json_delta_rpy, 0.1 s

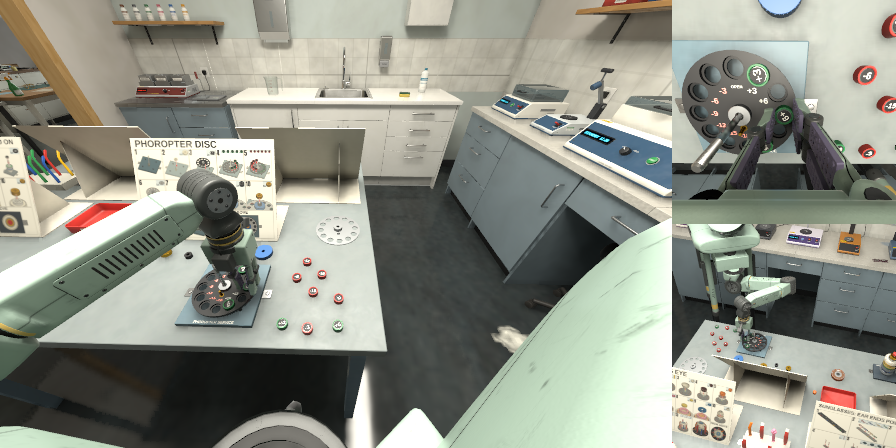R 604 -52 48, 0 0 -100, -59 -81 0, 22. Base. Head -34 40. Camera 226 -48 492, 63 -43 -64, -56 -83 0

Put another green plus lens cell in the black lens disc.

{"arm": {"position": {"x": -0.2, "y": 0.1, "z": -0.3}, "grip": 0.27}}
